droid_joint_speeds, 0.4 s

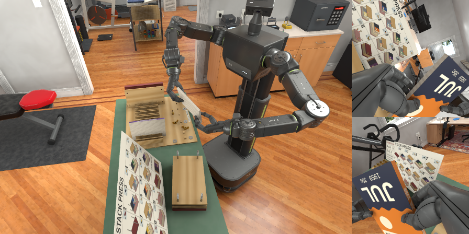R joints 111 17 -108 78 118 -38 72, 590 94 333, -27 72 -64, 94 7 -32, 3, tips 13 31 105, 18 47 106, 3 46 105, -10 44 101, -23 44 92. L joints 58 66 -64 96 -21 26 -148, 578 197 300, 5 -98 18, -91 3 42, 13, tips 13 -28 104, 17 -54 105, 3 -54 105, -11 -52 103, -23 -54 92. Torso joints 791. Base. Camera 1044 705 922, -41 -61 -68, -82 57 -2

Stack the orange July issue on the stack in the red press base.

[0.00, 0.00, 0.00, 0.00, 0.00, 0.00, 0.00, 1.00, 0.000, 0.000, 0.000, 0.000, 0.000, 0.000, 0.000, 0.000, 0.000, 0.000, 0.000, 0.000, 0.000, 0.000, 0.000, 0.00, -0.01, -0.01, 0.02, -0.02, -0.03, 0.02, 0.95, 0.001, -0.013, 0.000, 0.000, 0.011, 0.002, 0.000, 0.012, 0.000, 0.000, 0.021, -0.002, 0.000, 0.021, 0.000, 0.000, 0.000, 0.000, 0.000]
